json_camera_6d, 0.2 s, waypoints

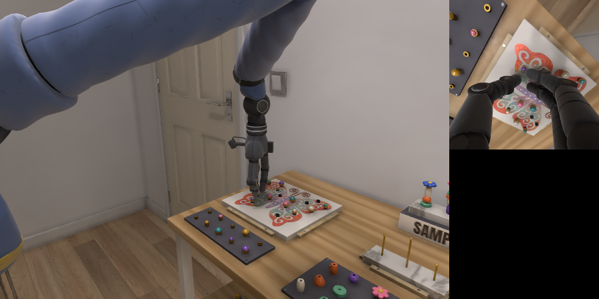R 100 119 1018, 3 94 33, 31 -32 89, 9, tips 0 -17 176, 15 13 176, -15 16 178. Camera 512, -4 -95 -32
{"arm": {"position": [0.100, 0.119, 1.018], "rotation": [-0.949, -0.073, 0.308, 0.315, -0.321, 0.893], "gripper": 0.009, "thumb": [0.000, -0.017, 0.176], "index": [0.015, 0.013, 0.176], "middle": [-0.015, 0.016, 0.178]}}

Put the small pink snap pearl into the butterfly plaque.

{"arm": {"position": [0.064, 0.128, 0.997], "rotation": [-0.949, -0.077, 0.307, 0.315, -0.316, 0.895], "gripper": 0.015, "thumb": [0.000, -0.020, 0.176], "index": [0.015, 0.017, 0.177], "middle": [-0.015, 0.018, 0.178]}}
